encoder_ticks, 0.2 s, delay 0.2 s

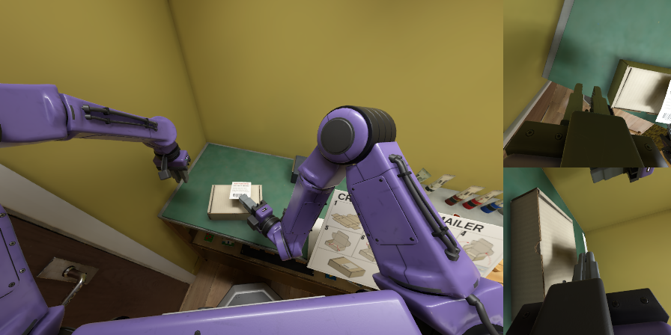R joints 119 -8 23 133 -157 -109 113, 427 -4 982, 82 55 -16, 21 -2 98, 0. L joints 145 7 10 101 -1 -54 24, 513 216 1019, 0 0 -100, -8 -100 0, 17. Torso joints 805. Base. Head -5 50. Camera 126 -5 1517, 64 -6 -77, -9 -100 0
3402,1961,2314,3565,257,812,3334,0,3697,2124,2158,3197,2035,1438,2326,17,805,0,0,2048,1991,2617

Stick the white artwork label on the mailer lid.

3327,1951,2287,3524,239,775,3343,0,3663,2006,2241,3165,2083,1454,2416,17,805,0,0,2048,1991,2617
